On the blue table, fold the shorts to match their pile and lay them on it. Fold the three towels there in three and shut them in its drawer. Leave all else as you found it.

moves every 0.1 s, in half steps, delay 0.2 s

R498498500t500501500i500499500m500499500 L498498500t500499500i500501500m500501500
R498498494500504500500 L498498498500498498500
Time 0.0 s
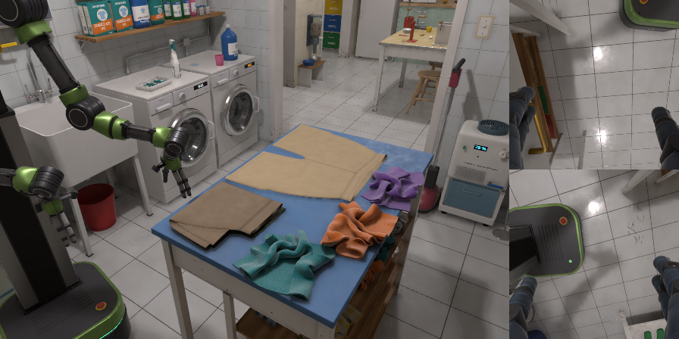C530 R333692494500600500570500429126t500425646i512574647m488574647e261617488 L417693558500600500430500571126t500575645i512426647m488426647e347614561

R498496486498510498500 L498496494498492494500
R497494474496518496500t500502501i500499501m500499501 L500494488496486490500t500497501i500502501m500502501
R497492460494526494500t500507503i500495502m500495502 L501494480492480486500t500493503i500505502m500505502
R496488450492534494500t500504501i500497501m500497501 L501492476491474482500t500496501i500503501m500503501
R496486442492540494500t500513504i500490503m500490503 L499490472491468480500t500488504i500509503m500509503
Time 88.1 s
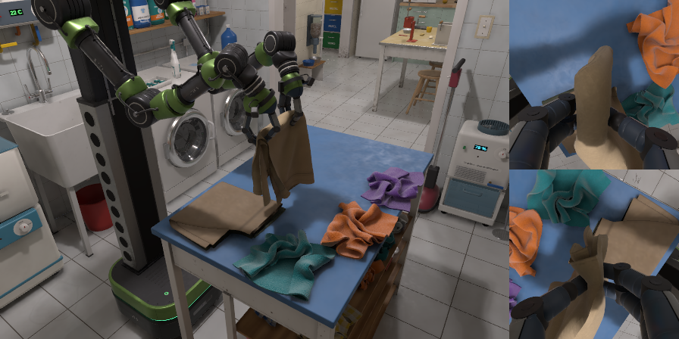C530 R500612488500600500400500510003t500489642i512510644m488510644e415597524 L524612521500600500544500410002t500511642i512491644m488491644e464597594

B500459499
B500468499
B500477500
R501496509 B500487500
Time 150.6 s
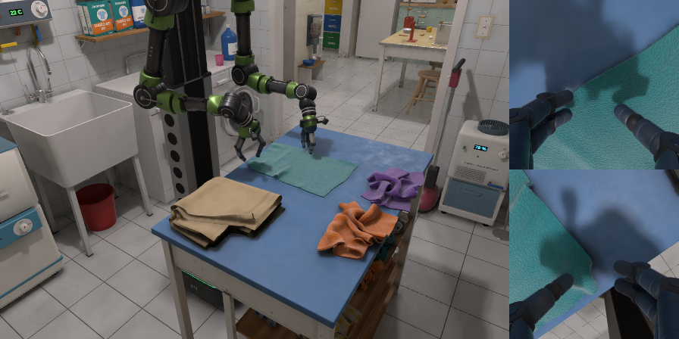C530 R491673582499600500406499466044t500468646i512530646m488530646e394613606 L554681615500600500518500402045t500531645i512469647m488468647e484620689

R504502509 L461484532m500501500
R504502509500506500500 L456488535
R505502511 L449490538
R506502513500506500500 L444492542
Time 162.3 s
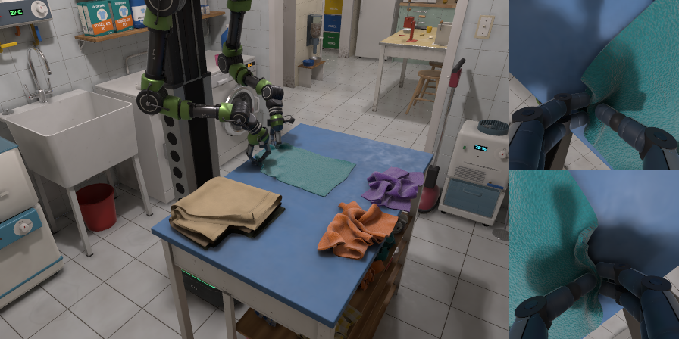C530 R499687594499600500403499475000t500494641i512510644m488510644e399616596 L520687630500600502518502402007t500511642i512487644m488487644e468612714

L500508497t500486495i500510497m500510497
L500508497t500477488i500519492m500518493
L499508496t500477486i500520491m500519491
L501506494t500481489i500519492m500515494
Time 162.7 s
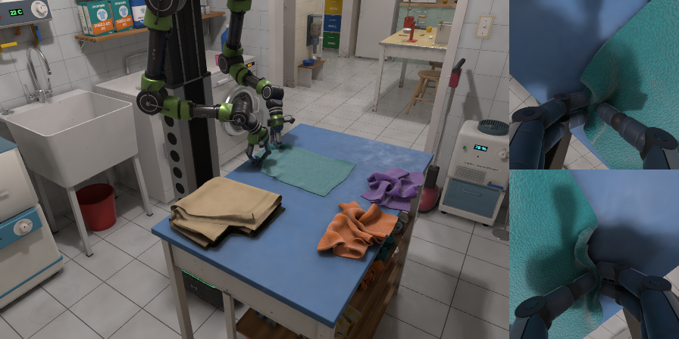C530 R499687594499600500403499475000t500494641i512510644m488510644e399616596 L520687630500600503518503402000t500506641i512490644m488490643e468613714

Lt500483490i500518492
Lt500484491
Lt500482490i500519492m500513494
Lt500482489m500514493
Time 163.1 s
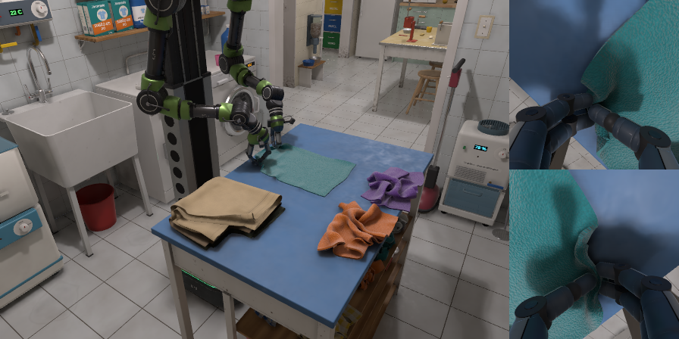C530 R499687594499600500403499475000t500494641i512510644m488510644e399616596 L520687629500600503518503402000t500503639i512491643m488495642e469613714

Li500520491
Lt500481489
hold
Lt500481488m500515493
Li500521491
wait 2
R502502499 L500502497i500521490
R503496498 L502496496
R507488495501500502500t500521487 L505486494500502503500
R508478494502500503500 L510476493t500481488m500515492
R509470491 L511466492501502504500
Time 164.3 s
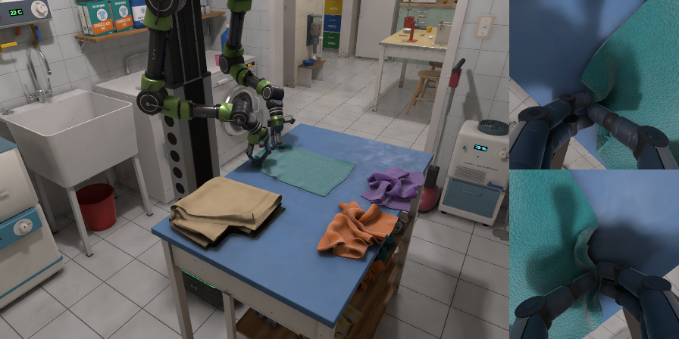C530 R500686594499600500403499475000t500494641i512510644m488510644e399616596 L520687629500600503518503402000t500502640i512491644m488495643e469613713

R509466491502500503500 L510462493501502504500m500515492
R509466491502500503500 L508462494501502504500
R507468493503500505500 L508466494t500480488i500521490m500515492
R505474494 L505472494
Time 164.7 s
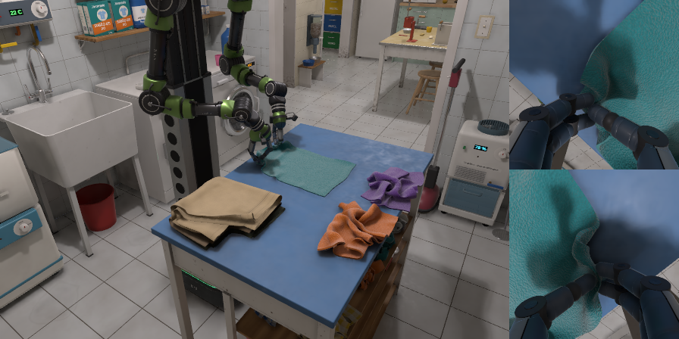C530 R501681592497600501403497475000t500494641i512509644m488510644e401616597 L522681627497600503517503401000t500502640i512492644m488496643e469614711

R505482497 L505480494501500502500t500480487i500521489
R503490498 L503488498t500480487m500516492
Li500522489
hold
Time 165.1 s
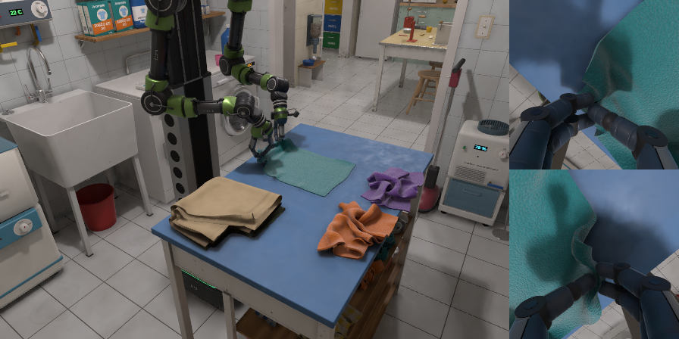C530 R502678592495600502403496475000t500494641i512509644m488510644e402617597 L523677626496600503517504401000t500502640i512492645m488496643e469614710

hold
Li500522488
Lm500516491
hold
R503496498501500502500 L503496498501500502500
R508490494502500503500 L507488493502500503500
R515484490505500507500 L517480486502500506500
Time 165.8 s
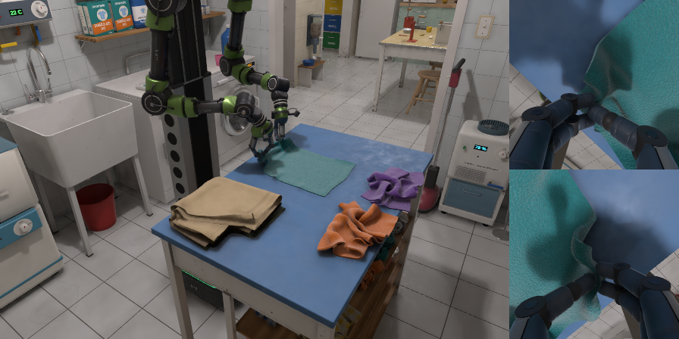C530 R502678592495600502403496475000t500494641i512509644m488510644e403617597 L523677626496600503517504401000t500502641i512492645m488496643e469614709

R519482485506500508500 L525476480503500508500
R527480479507500510500 L532474475507500510500
R530482477507500510500 L535476473508500511500
R535482473508500511500 L540478470509502513500
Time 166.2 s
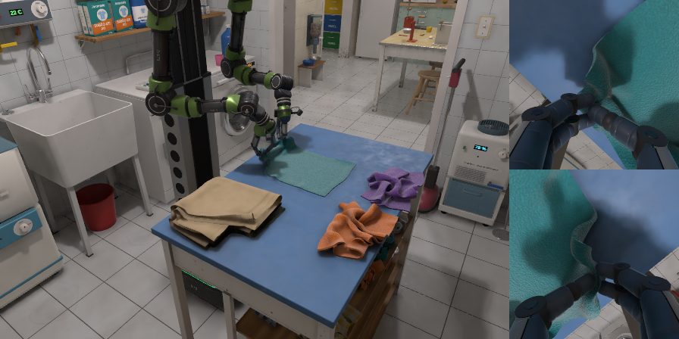C530 R505675590492600505404493475000t500494641i512509644m488510644e407618597 L526674624493600505516506402000t500502641i512492645m488496643e471616706

R535486473510500515500i500480490 L543484467510502515500
R537488472511500516500 L545486466510502515500
R538492471511500516500 L545490466511502516500
R540494470509502516500 L545494466511502516500
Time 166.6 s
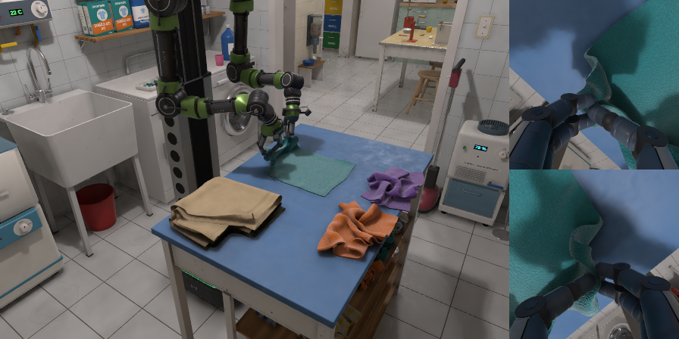C530 R510673586484598510404487474000t500494641i512509644m488510644e417619596 L533671619485598510515512402000t500502640i512492645m488496643e479619696

R540498470509502516500 L545498466510502515500t500479487
R540504470509502516500 L545504466510502515500
R540510470509502513500 L543510467508502514500
R540518470509502513500 L541518469508502514500
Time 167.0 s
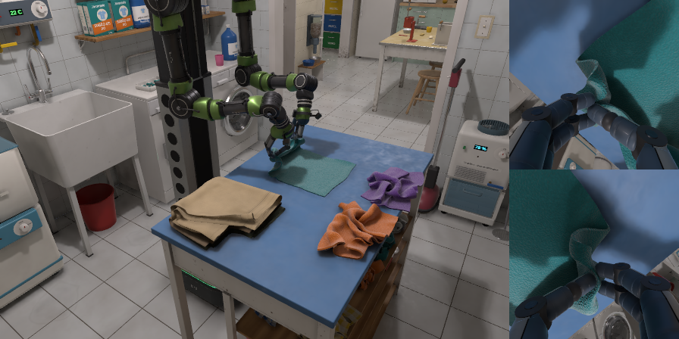C530 R517672581475596516406480474000t500494641i512509644m488510644e430620593 L540670614476596516512520403000t500501641i512492645m488497643e489620684

R537522469509502513500 L541524469508502514500
R535524473509502513500 L538526471509502513500m500516492
R532524475508500511500 L537528472508502511500
R530528477508500511500 L533532474508500511500m500517491
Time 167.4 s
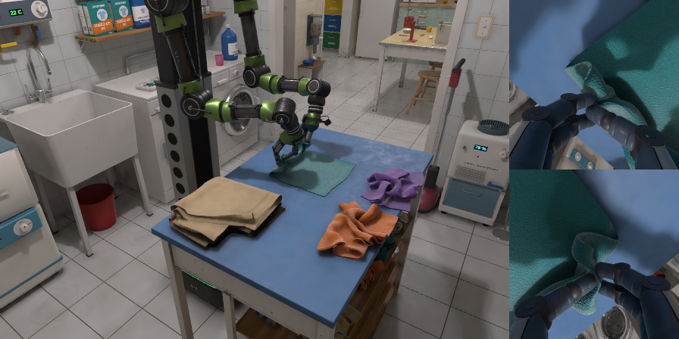C530 R524676575467592522407473473000t500494641i512509644m488510644e445618587 L548674608468592522509526404000t500500640i512492646m488497643e502618672

R527530479507500510500 L532536475507500510500i500523488
R523530481507500510500 L527536479507500510500
R520528486506500508500 L523534484506500508500
R515524490 L518528487t500480487i500523487
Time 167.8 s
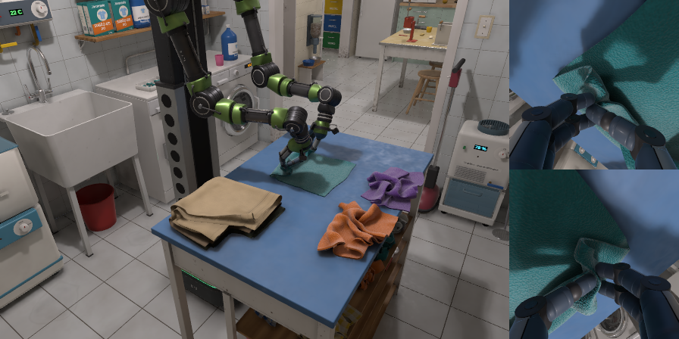C530 R528680572462589526409469472000t500494641i512509644m488510644e452615584 L553679604462589526507531405000t500500640i512492646m488497643e509616666

R509518491502500503500 L511522492502500503500
L507514495
R499504498 L502506499
hold
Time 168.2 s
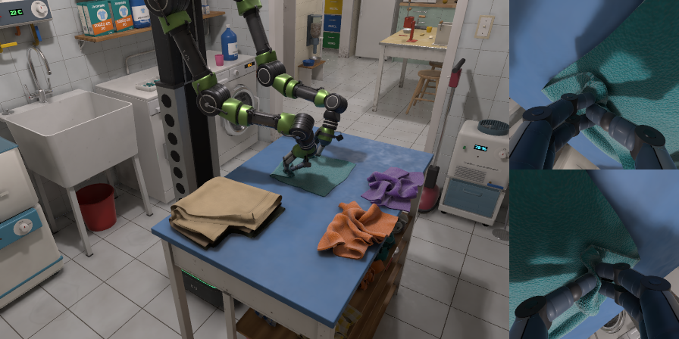C530 R531684570458587528410466471000t500494641i512509644m488510644e459613581 L556684602459587528506534406000t500500640i512492646m488497643e515613661

hold
Rt500520488i500481491m500481491 Lt500481487
Rt500519490i500482492m500482492 Lt500487492i500517491m500511494
R500498500t500517491i500484493m500484493 L500498500t500502501i500504497m500499500
Rt500512495i500489495m500489495 Lt500513505i500495500m500491503
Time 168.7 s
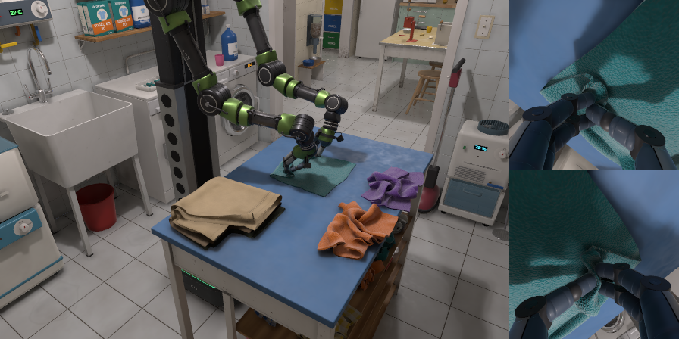C530 R531684570458586528410466471000t500494641i512509644m488510645e460612581 L556684602459587528506534406000t500500640i512492646m488497643e516612660

R500496500t500509496i500490496m500491496 L500496500t500515505i500494500m500490503
R500496500t500505499i500494498m500494498 L500496500t500518505i500490502m500489503
R502496499t500495502i500502500m500502500 L502496499t500514503i500494501m500494501
R503496498t500488503i500508501m500508501 L502496499t500513501i500495500m500494500
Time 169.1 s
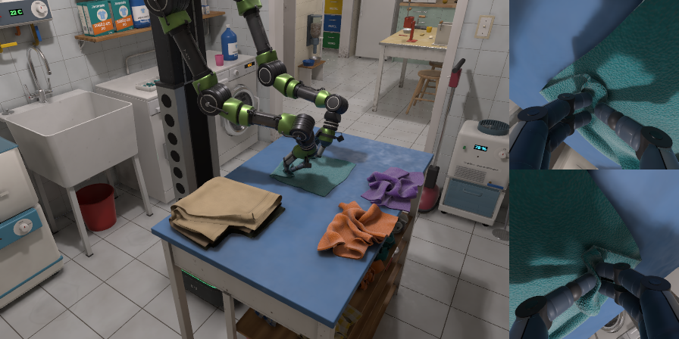C530 R532684570458587528410466471000t500493642i512510645m488510645e460612581 L557684601459587528506533406010t500514645i512487646m488487646e516612660

R503496498t500488503i500507501m500507501 L503494498t500504500i500496500m500495500
R502494496t500488502i500509501m500509501 L503494498t500501499i500495500m500495500
R502494496t500494501i500505501 L503494498t500500499i500494500m500494500
R503494498t500494500i500506500m500506500 L503496498499500498500m500495500
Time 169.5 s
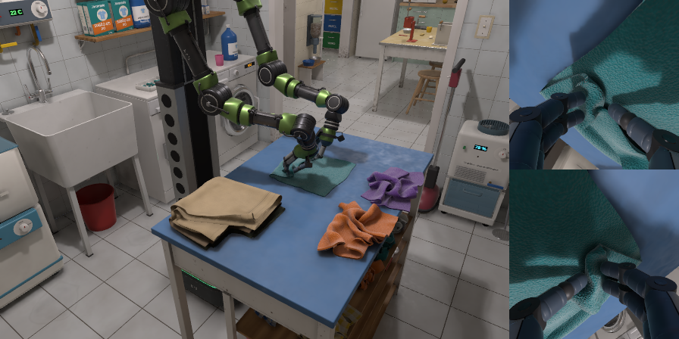C530 R532683569458587528410466471017t500482645i512517646m488517646e461612580 L557683601459587528506533406025t500524646i512482646m488482646e516612659

R503494498498500497500t500496500i500505500m500504500 L503494498498500497500t500503500i500496500m500495500
R505494497497500495500t500495500i500506500m500505500 L505494497497500495500t500503500i500496500m500496500
R505494497494500492500t500496500m500504500 L505494497495500493500t500504500i500496500m500496500
R507494495494500492500t500495500i500505500m500505500 L507494495494500492500t500504500i500495500m500496500
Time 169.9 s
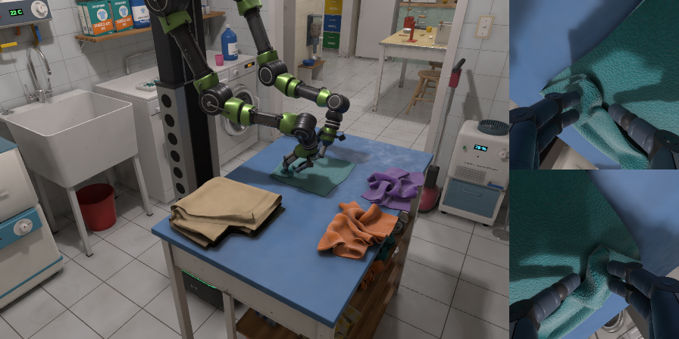C530 R533683568459587527410467472031t500475645i512524646m488523647e461612580 L558683600460587528506533406032t500525646i512476646m488476647e517612659

R508494494494500492500i500504500m500504500 L508492494493500490500t500504500m500496500
R511492492494500492500t500496500i500505500m500505500 L511492492493500490500t500504500i500495500m500495500
R511492492493500490500t500496500i500504500m500504500 L511492492493500490500t500504500
R511492492493500490500t500495500i500505500m500505500 L513492491494500492500t500505500i500495500m500495500
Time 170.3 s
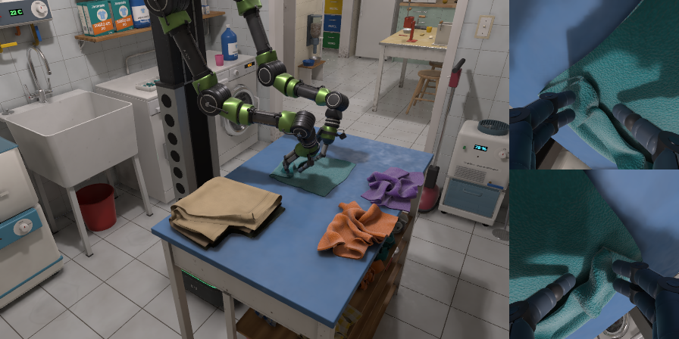C530 R535682567463590524409470473043t500469645i512530647m488529647e460612581 L560682599464590525508529405043t500531646i512470646m488470647e515612660

R511492492493500490500 L511492492494500492500
R508494494
Lm500499500
hold
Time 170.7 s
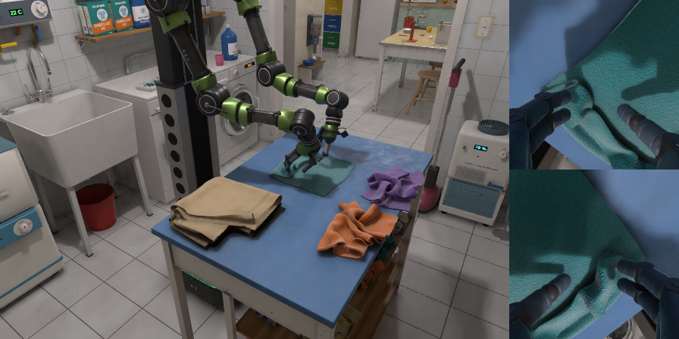C530 R537681566468592521407474474051t500465645i512534647m488534647e459613581 L562681598468592522509526404052t500535646i512466646m488466647e515613661

hold
hold
hold
L497498500
R497498502
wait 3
R497494507498500497500t500501500i500499500m500499500 L493494505497500495500t500499500i500501500m500501500
R494488512494500492500t500501500i500499500m500499500 L489488508493498490500i500500501m500501500
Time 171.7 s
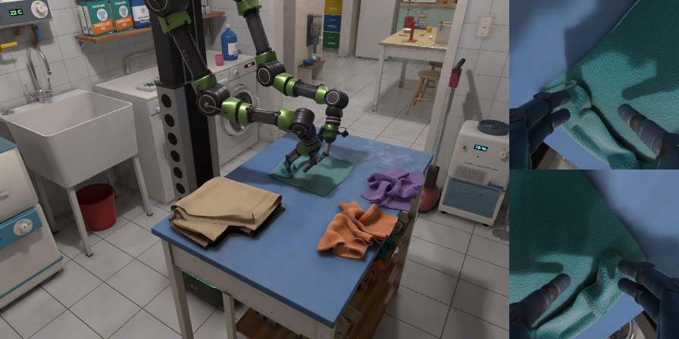C530 R537681566468593521407474474052t500465645i512534647m488534647e459613581 L562680597469593521509525404052t500536646i512466646m488466647e515613661

R489482522491502484500t500504500i500497500m500497500 L480482514490496485500t500496500i500503500m500503500
R486478529487502478500t500503500 L474478516485494481500t500497500
R481478535483502473500t500506499i500495499m500495499 L468478520481494477500t500494499i500505499m500505499
R479480537483502468500t500502500i500497500m500498500 L466480521478494472500t500498500i500503500m500503500
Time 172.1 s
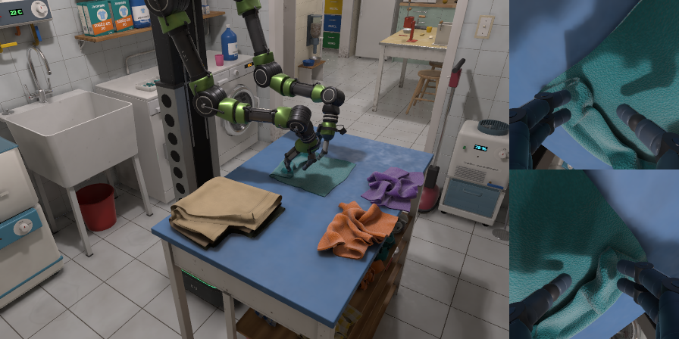C530 R536679568475595517405480476048t500467645i512532647m488532647e452615584 L560678599475595516512520403048t500533646i512468647m488468647e509616666

R478486535483502468500t500504500i500497500m500497500 L464486522477494470500t500495499i500503500m500503500
R477490533481502467500t500499500i500501500m500501500 L464490522477492470500t500501500i500499500m500499500
R475496530484502467500t500499500i500500501m500499500 L464496522476492473500t500501500i500501500m500500501
R473502528485502464500i500500501 L464502522474492474500
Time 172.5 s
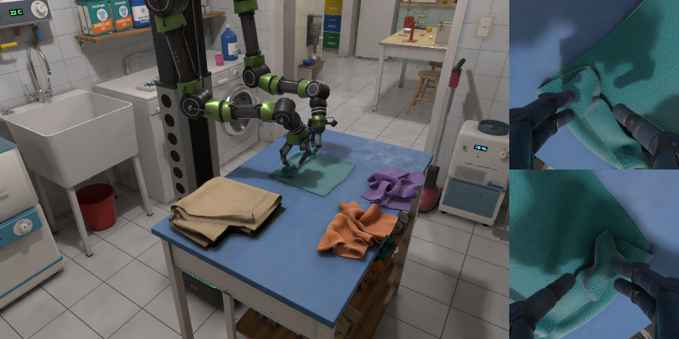C530 R534676574493599507403494478041t500471645i512529646m488529646e438619591 L555676602491600503518505402041t500529645i512471646m488471646e496619678

R472510527488504465500i500499500 L463510521471494476500i500501500m500501500
R473518524488504465500 L467518519470494477500
R480528517492504471500 L478528513475494481500
R490534507494502477500m500501500 L490534507482496485500
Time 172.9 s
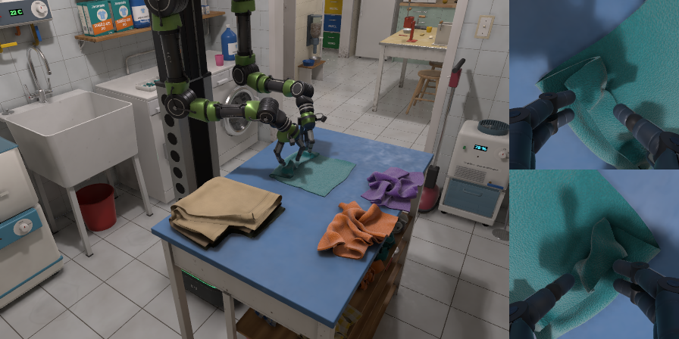C530 R530677578512599499403512479042t500470645i512529647m488529646e422620595 L550677605505599488521487403042t500530645i512471646m488471647e483619690

R504530495 L503530498
R514520488 L515520490
R525510483 L525510483
R529504479 L531504478
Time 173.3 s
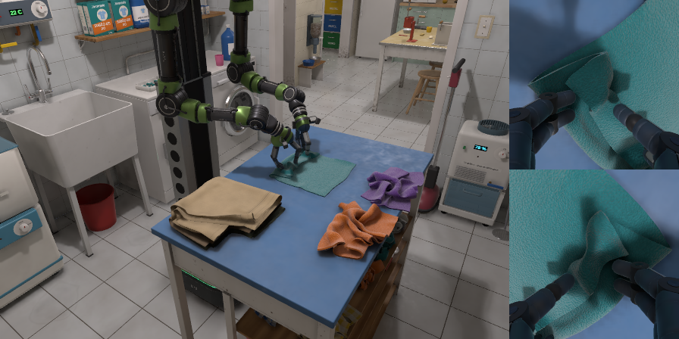C530 R529682578522598497404521480042t500470645i512529647m488529646e417619596 L549681605511597480522478405042t500530645i512471646m488471647e480619694

R534502476 L534500476
R536498475 L536498475
R538498474 L538498474
R539498472 L539498472
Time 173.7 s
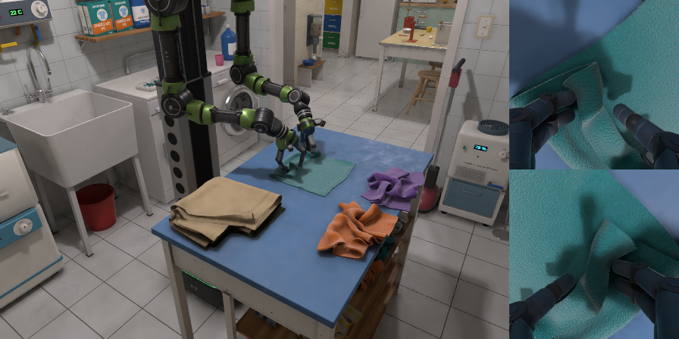C530 R535683574522597497404521480042t500470645i512529647m488529646e424620595 L555683601511597480522478405042t500530645i512471646m488471647e485620689

R539500472 L539500472
R538500474 L539500475
R535498473 L537498476
R532498473m500499500 L536498478
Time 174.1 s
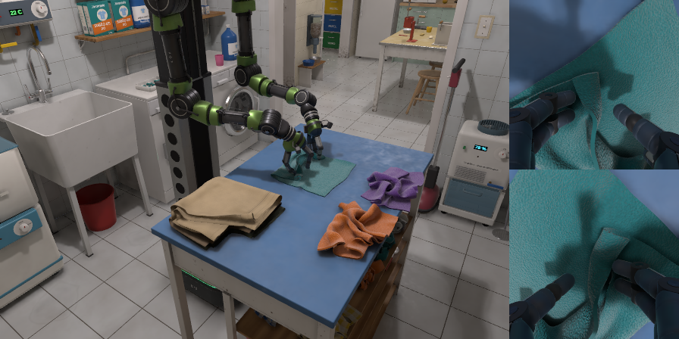C530 R541683570522597497404521480042t500470645i512529647m488530646e429620593 L561683597511597480522478405042t500530645i512471646m488471647e489620685

R529500472 L536498478
R529500472 L536498478
R527500472m500499501 L533500481
R523498474 L532498483
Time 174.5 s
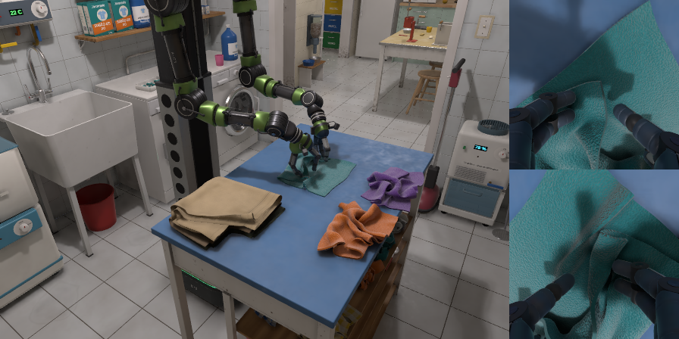C530 R547683565522598497404521480042t500470645i512529647m488529646e437619590 L568683592511597480522478405042t500530645i512471646m488471647e496619679

R518500480 L525500487
R512500486 L518498490
R507500493 L509498496
L503498498
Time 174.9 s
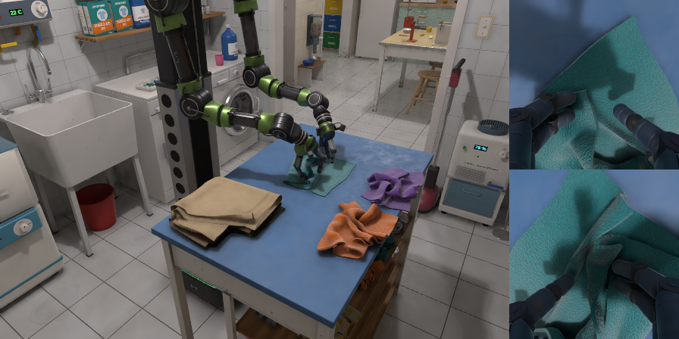C530 R551683561522598497404521480042t500470645i512529647m488529647e441618589 L573683590511597480522478405042t500530645i512471646m488471647e499619676

hold
Rm500501499
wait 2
R492498506 L498494501
R485498513 L498490501
R472498522 L498482501
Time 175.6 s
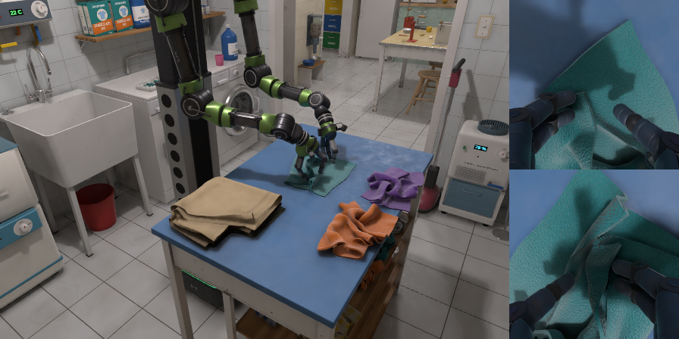C530 R552683561522597497404521480042t500469645i512529647m488529646e442618588 L574683589511597480522478405042t500530645i512471646m488471647e500618675

R465498530 L498476501t500502500i500498500m500497500
R452498539 L504470502505502504500
R448498544i500501500 L510464503512504506500t500504500i500495500m500495500
R449498543 L521462502517504510500m500497500
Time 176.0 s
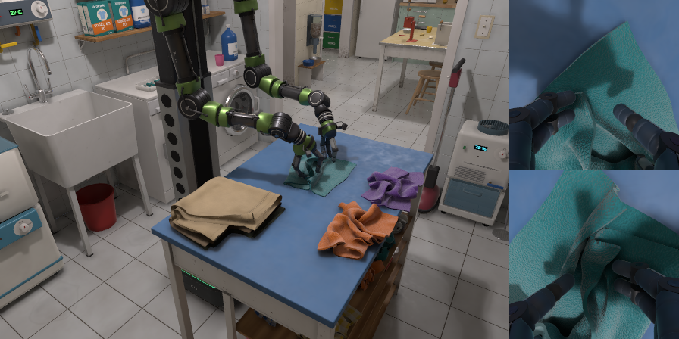C530 R548683564522597497404521480042t500469645i512529647m488529646e436619591 L574680589511597480522478405044t500531645i512470646m488470647e500619675

R461492532501500504500t500498500i500503500m500503500 L530462501521506509500t500504500i500496500m500496500
R477470516502500510500 L544464493521504510500t500504500i500496500m500497500
R491446501501500516500t500496500i500504500m500504500 L555468488520504511500t500504500i500496500m500496500
R499440491503500518500 L555476484517504510500
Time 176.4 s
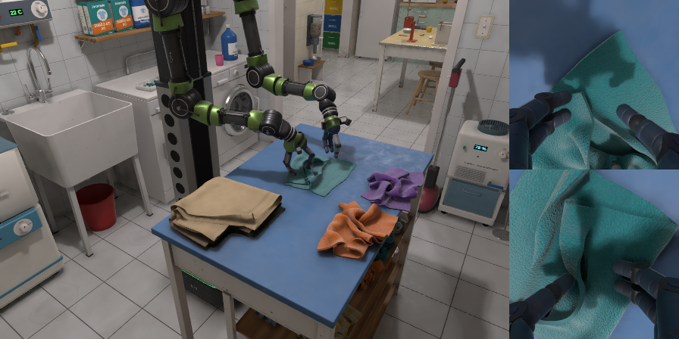C530 R540682570521598497404520480044t500469645i512530647m488530646e429620593 L577674590506599489520488403052t500535645i512466646m488466647e507617669

R503450483503500518500 L546484485515502507500
R507468478503500515500 L529492489511502505500
R510482473501502512500t500498500i500502500m500502500 L519494492
R516490467501502509500 L510496493
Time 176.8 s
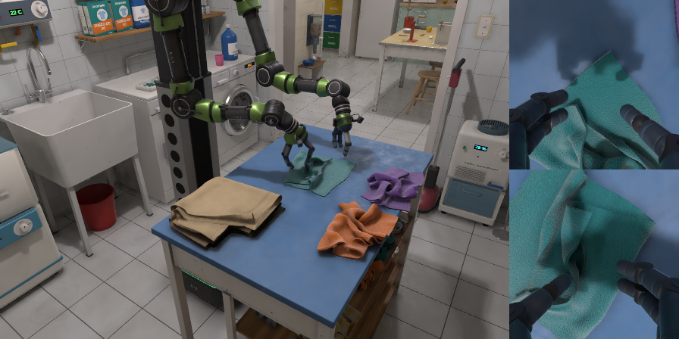C530 R540675569513599498403512480050t500466645i512533647m488533646e432619592 L585671588501600498518498402058t500538645i512463646m488463647e515613662

R520494459501502509500t500498500i500502500 L508498494
R529494451500500507500 L505500494
R534496444500500507500t500498500i500502500m500502500 L505500494
R540496438500500507500 L504502495
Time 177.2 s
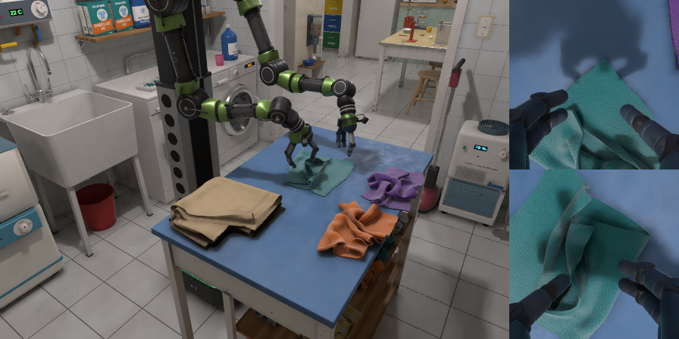C530 R542672564507600499402507481053t500464645i512535646m488535646e439619590 L588671587500600500518500402058t500538645i512463646m488463646e519611660

R543496436500502507500i500502500m500502500 L502502496
R545496435500502507500 L500502497
R542498439 L498502497
R535498449501500504500
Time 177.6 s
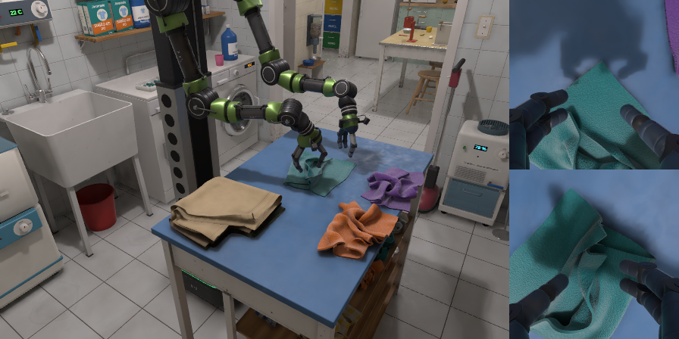C530 R549672553502600499402502481057t500462645i512537646m488536646e452615583 L589671585500600500518500402058t500538645i512463646m488463646e520611659

R526498460 L497502500
R514496475
hold
hold
